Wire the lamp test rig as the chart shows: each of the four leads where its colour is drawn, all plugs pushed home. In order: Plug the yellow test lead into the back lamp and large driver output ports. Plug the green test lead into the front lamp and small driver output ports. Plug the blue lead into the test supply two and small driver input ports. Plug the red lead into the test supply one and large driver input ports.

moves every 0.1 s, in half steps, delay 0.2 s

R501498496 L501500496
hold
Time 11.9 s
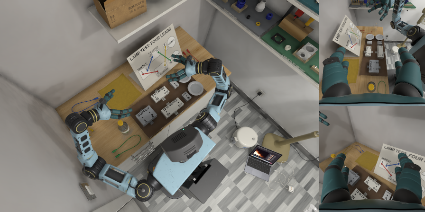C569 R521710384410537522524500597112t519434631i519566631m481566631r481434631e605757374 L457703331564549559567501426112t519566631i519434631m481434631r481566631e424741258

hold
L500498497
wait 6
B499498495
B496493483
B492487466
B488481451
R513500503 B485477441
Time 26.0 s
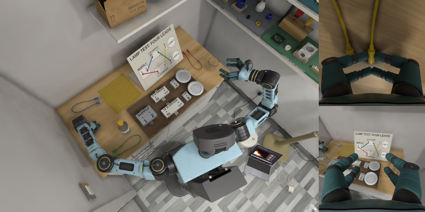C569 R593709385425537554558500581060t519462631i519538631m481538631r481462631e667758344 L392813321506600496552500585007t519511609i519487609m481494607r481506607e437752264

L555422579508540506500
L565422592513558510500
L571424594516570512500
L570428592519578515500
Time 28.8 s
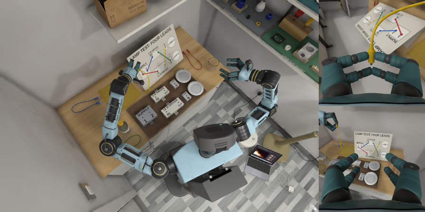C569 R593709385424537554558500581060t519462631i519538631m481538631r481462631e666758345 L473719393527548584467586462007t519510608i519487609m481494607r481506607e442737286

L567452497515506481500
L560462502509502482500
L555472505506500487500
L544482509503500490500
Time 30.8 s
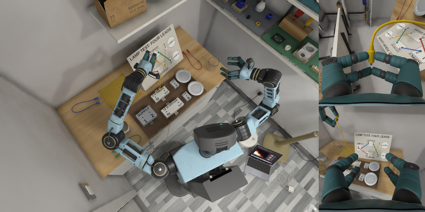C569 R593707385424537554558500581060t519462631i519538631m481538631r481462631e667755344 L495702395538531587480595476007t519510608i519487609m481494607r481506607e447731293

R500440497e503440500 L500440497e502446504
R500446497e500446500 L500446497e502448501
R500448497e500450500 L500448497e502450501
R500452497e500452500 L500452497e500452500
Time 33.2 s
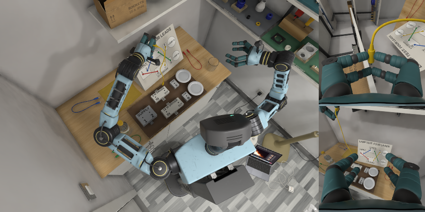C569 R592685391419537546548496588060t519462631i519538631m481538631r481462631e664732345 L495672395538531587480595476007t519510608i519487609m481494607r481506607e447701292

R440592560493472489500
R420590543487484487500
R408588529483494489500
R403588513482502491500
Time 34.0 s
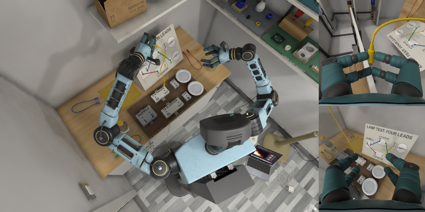C569 R567719406417551523529505596060t519462631i519538631m481538631r481462631e657736350 L495672395538531587480595476007t519510608i519487609m481494607r481506607e447701292

R424598445501510506500
R431596432504506511500
R435592421509502515500
R440588414514498518500
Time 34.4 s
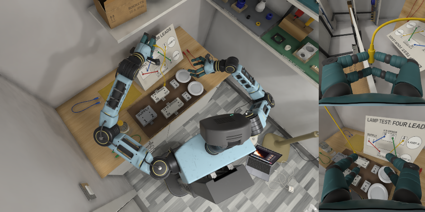C569 R552736400417550526534507594060t519462631i519538631m481538631r481462631e654743348 L495671395538531587480595476007t519511609i519488609m481494607r481506607e447701292

R442584408517496521500
R444576412517496521500
R445568421515494520500
R452550444512496514500
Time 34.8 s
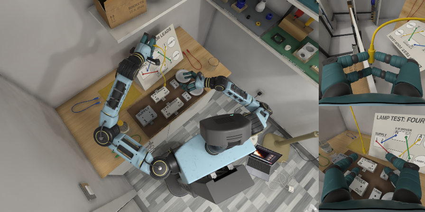C569 R541752385412538529533503594060t519462631i519538631m481538631r481462631e654754337 L495671395538531587480595476007t519511609i519488608m481494607r481506607e447701292

R463534466505496509500
R480516484502498504500
R491506493
R498500496
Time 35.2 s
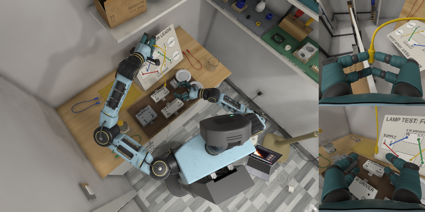C569 R533761376409529529530500595060t519462631i519538631m481538631r481462631e650762327 L495671395538531587480595476007t519511609i519488608m481494607r481506607e447701292

hold
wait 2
Rt500496500i500503500m500489500r500511500
Rm500487500r500513500
Rt500497500i500503500m500489500r500511500
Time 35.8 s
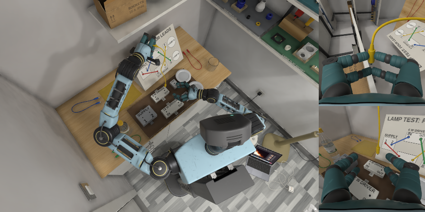C569 R532761375409529529530500595060t519462631i519538631m481538631r481462631e649763327 L495671395538530587480595476007t519511609i519488608m481494607r481506607e447701292

hold
hold
hold
hold
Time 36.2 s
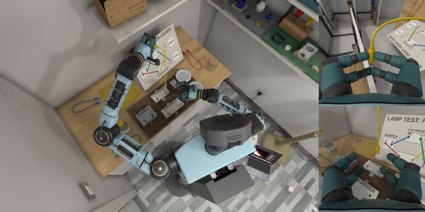C569 R532761375409529529530500595066t519459631i519541631m481527631r481473631e649763327 L495671395538531587480595476007t519511609i519488608m481494607r481506607e447701292

hold
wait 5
Lt500495496i500507495
hold
hold
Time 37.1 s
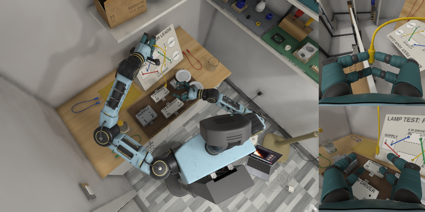C569 R532761375409529529530500595066t519459631i519541631m481526631r481474631e649763327 L495671395538530587480595476007t519511609i519488608m481494607r481506607e447701292

hold
R501498498
R498492503
R494486508
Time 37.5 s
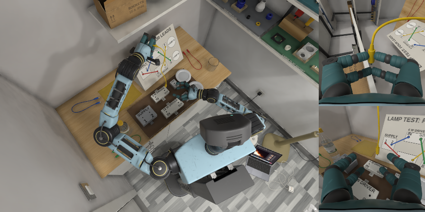C569 R532761375409529529530500595066t519459631i519541631m481526631r481474631e649763327 L495671395538530587480595476007t519511609i519488608m481494607r481506607e447701292

R482474519502500501500
R472466529
R458468533503500502500
R448478533
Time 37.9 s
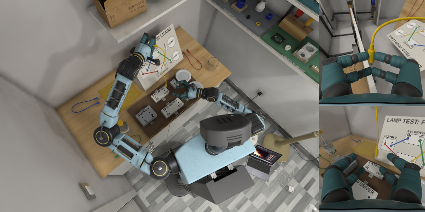C569 R531759377409528529530500595066t519459631i519541631m481526631r481474631e648764329 L495671395538531587480595476007t519511609i519488609m481494607r481506607e447701292

R442492528
R441500522
R453506514
R468506508
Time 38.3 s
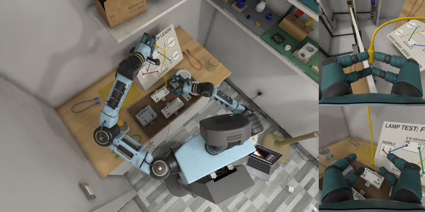C569 R524755383408527529530499595066t519459631i519541631m481526631r481474631e637766335 L495672395538531587480595476007t519511608i519488609m481494607r481506607e447701292

R485504503
hold
hold
hold
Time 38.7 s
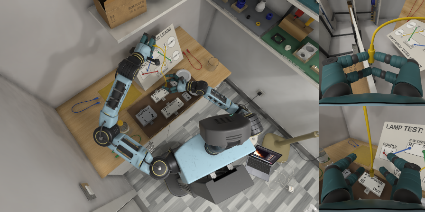C569 R515756386408527529530499595066t519459631i519541631m481526631r481474631e630768338 L495671395538531587480595476007t519511608i519488609m481494607r481506607e447701292

hold
hold
hold
hold
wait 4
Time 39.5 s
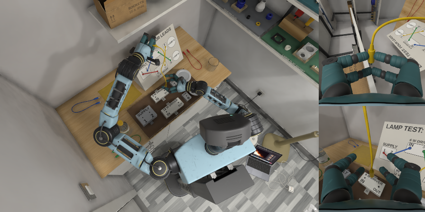C569 R515756386408527529530499595066t519459631i519541631m481526631r481474631e630768337 L495671395538530587480595476007t519510608i519488609m481494607r481506607e447701292

hold
R500500497
hold
hold
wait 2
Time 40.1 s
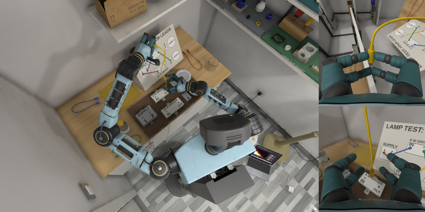C569 R515756386408527529530499595066t519459631i519541631m481526631r481474631e630768337 L495671395538530587480595476007t519510608i519488609m481494607r481506607e447701292

hold
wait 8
Rm500492501r500508501
Rm500484496r500516496
Rm500484495r500516495
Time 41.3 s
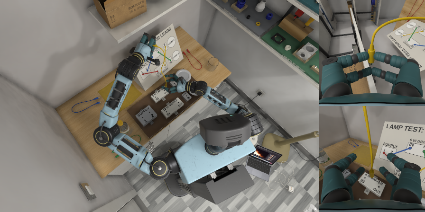C569 R515756386408527529530499595066t519459631i519541631m481526631r481474631e630768337 L495671395538530587480595476007t519510608i519488609m481494607r481506607e447701292

Rm500484495r500516495
Rm500485493r500515493
Rm500485493r500515493
Rm500485492
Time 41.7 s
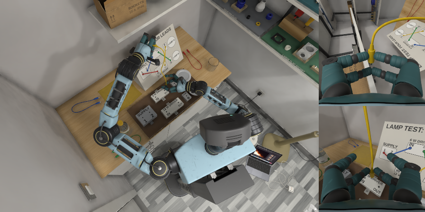C569 R515756386408527529530499595066t519459631i519541631m481510628r481490628e630768337 L495671395538530587480595476007t519510608i519488609m481494607r481506607e447701292

Rm500486493r500514493
hold
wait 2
Rm500507498r500493498
hold
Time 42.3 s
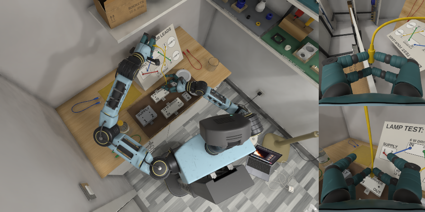C569 R515756386408527529530499595066t519459631i519541631m481509628r481491628e630768337 L495671395538530587480595476007t519510608i519488609m481494607r481506607e447701292

hold
Rm500510500r500490500
Rm500512503r500488503
Rm500508504r500492504
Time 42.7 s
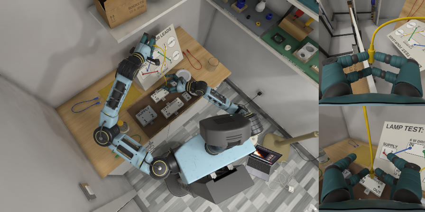C569 R515756386408527529530499595066t519459631i519541631m481514626r481486626e630768337 L495671395538530587480595476007t519510608i519488609m481494607r481506607e447701292

Rm500504503r500496503 Lt500496498i500508494
Rm500502503r500498503
hold
hold
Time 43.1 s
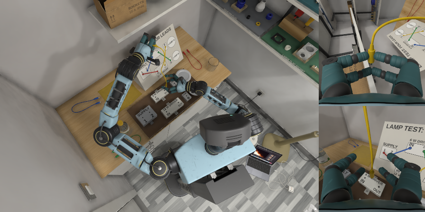C569 R515756386408527529530499595066t519459631i519541631m481524629r481476629e630768337 L495671395538530587480595476007t519511609i519488608m481494607r481506607e447701292

hold
hold
hold
hold
hold
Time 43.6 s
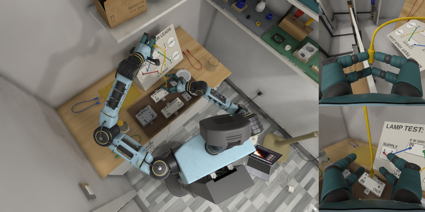C569 R515756386408527529530499595066t519459631i519541631m481525631r481475631e630768337 L495671395538530587480595476007t519511609i519488608m481494607r481506607e447701292

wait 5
R502500497
hold
hold
R502498497
hold
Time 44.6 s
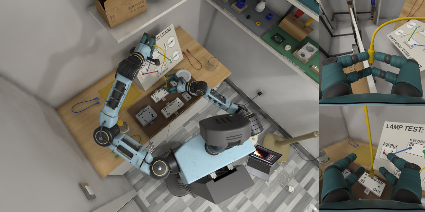C569 R515757386408527529530499595066t519459631i519541631m481525631r481475631e630768337 L495671395538530587480595476007t519511609i519488608m481494607r481506607e447701292

hold
hold
hold
hold
hold
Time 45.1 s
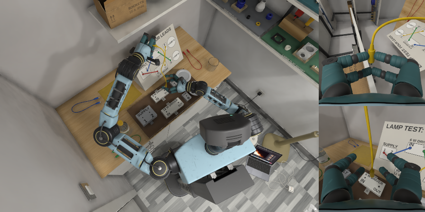C569 R515756386408527529530499595066t519459631i519541631m481525631r481475631e630768337 L495671395538530587480595476007t519511609i519488608m481494607r481506607e447701292

hold
hold
hold
hold
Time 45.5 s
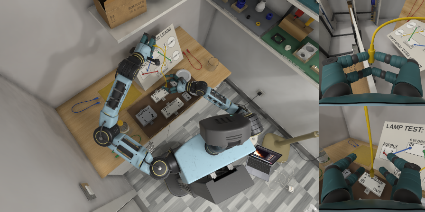C569 R515756386408527529530499595066t519459631i519541631m481525631r481475631e630768337 L495671395538530587480595476007t519511609i519488608m481494607r481506607e447701292

hold
Rm500497500r500503500
Rm500491500r500510500
Rm500484495r500516495
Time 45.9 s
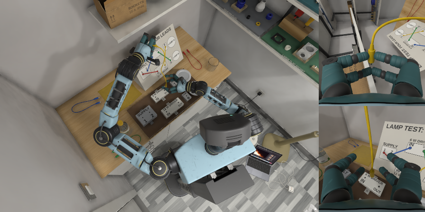C569 R515756386408527529530499595066t519459631i519541631m481525631r481475631e630768337 L495671395538530587480595476007t519511609i519488608m481494607r481506607e447701292

Rm500484495r500516495
Rm500484494r500516494
Rm500485493r500515493
Rm500486492r500514492
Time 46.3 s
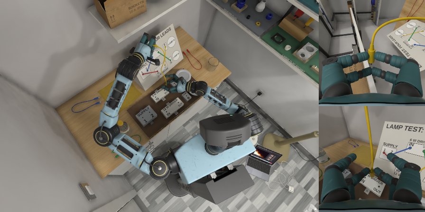C569 R515756386408527529530499595066t519459631i519541631m481511627r481490627e630768337 L495671395538530587480595476007t519511609i519488608m481494607r481506607e447701292

Rm500486492r500514492
hold
hold
hold
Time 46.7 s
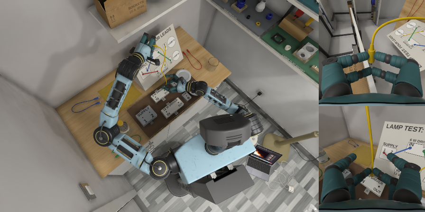C569 R515756386408527529530499595066t519459631i519541631m481508627r481492627e630768337 L495671395538530587480595476007t519511609i519488608m481494607r481506607e447701292

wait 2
R498492499506498499500 L493506492498502499500
R494484501510496497500 L482514484498504496500
R486470504518492496500 L462530467495508491500
R478454508525488494500 L446546452494514485500
R474442510532484492500 L435564441489520481500
